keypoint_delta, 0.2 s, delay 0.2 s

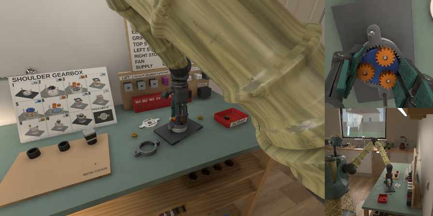R 62 369 603, 0 100 0, -22 0 98, 53. Camera 1263, -2 47 88, 100 3 0

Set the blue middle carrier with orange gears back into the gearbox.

R500501500502500487497500511
